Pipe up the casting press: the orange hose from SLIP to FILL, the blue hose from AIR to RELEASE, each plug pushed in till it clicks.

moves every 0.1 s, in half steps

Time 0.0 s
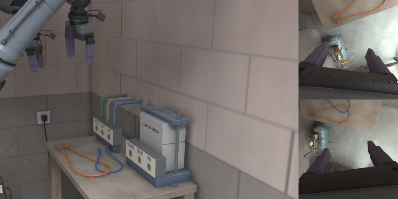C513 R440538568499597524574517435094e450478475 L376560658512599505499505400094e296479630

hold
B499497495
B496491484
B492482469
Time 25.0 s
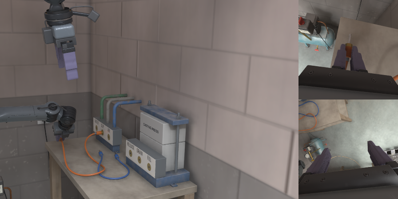C513 R446538490509597522540517410094e416478402 L392650685467572561587500548017e334601605

L522412483500534500500
L532416473500534502500
L541426464500534502500
L555444448500536500500
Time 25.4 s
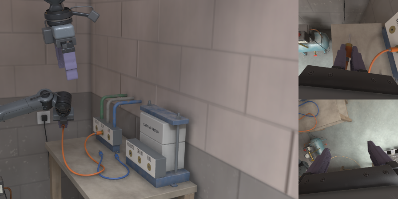C513 R446538490509597522540517410094e416478402 L400629679485572568598500521017e332606599

L565464434500534500500e513526468
L570480425500530500500
L572488423500528500500
L574494423500526500500
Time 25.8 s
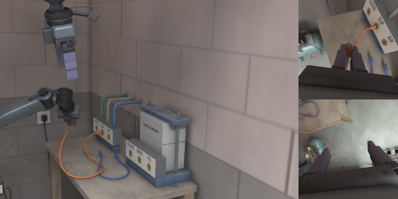C513 R446538490509597522540517410094e416478402 L415624663502572569600500497017e336610593

L573502421500524500500
L573506421498524500500
L571506421498524498500
L571508419500524498500
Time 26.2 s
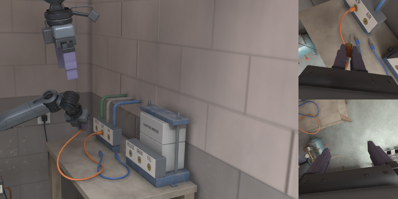C513 R446538490509597522540517410094e416478402 L429624648513572568598501481017e340612593

L571508419500524500500
L571510421498526500500
L571512419498526500500
L569516417500526500500
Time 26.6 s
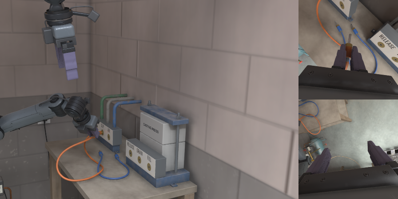C513 R446538490509597522540517410094e416478402 L446627627527572564592501460017e347611597

L567518418500528500500
L567520418498530498500
L566522414498530498500
L564526414498530500500
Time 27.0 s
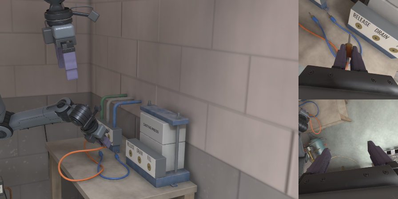C513 R446538490509597522540517410094e416478402 L461631608541572556581500441017e357608602

L565528416498532500500
L567532419498534500500
L568536427500534500500
L567540446498532498500
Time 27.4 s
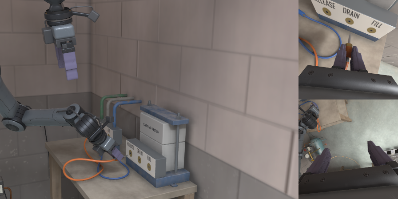C513 R446538490509597522540517410094e416478402 L476638590553572545564501423017e370601609

L562540465498530498500
L552538480498524500500
L539530490498518500500
L521516495500512500500
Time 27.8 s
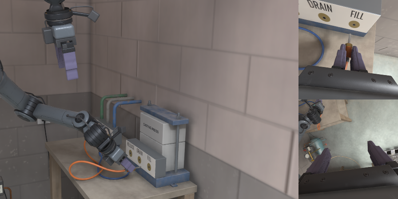C513 R446538490509597522540517410094e416478402 L487646585560573534549500413017e380593613

L508504499
hold
L500500500
hold
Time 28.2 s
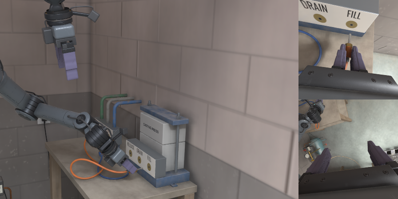C513 R446538490509597522540517410094e416478402 L488647585560573533547500412017e380593613

L502500502
L520498511500498498500
L535498519
L535498517500500498500
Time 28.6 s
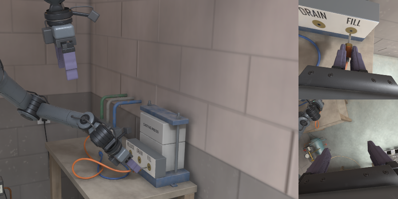C513 R446538490509597522540517410094e416478402 L492647587561572533548500412017e382592613

L526498512
L520498511
L524494513500500498500
L526494514
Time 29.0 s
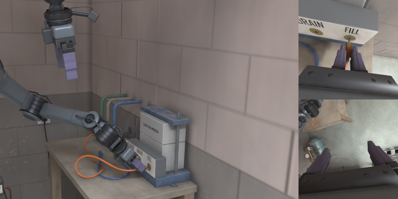C513 R446538490509597522540517410094e416478402 L497647590561572533548500412017e385592612

L531492518501500496500
L531490518
L535490521
L533490517
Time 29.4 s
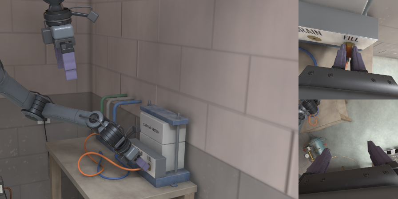C513 R445538490509597522540517410094e416478402 L501647592561572533547500412017e388592611

L520490511
L509494505501498496500e496504499
L498498498500498498500
L496500499
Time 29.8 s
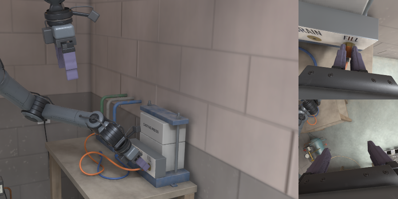C513 R446538490509597522540517410094e416478402 L501647592561572533548500412017e387593610

hold
hold
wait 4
L496500499500500500515
hold
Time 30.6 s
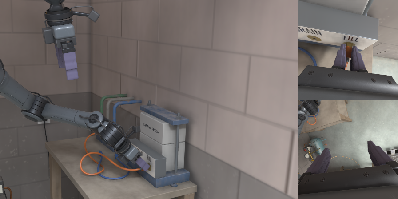C513 R446538490509597522540517410094e416478402 L501647592561572533548499412017e387593610

hold
hold
hold
L500500500
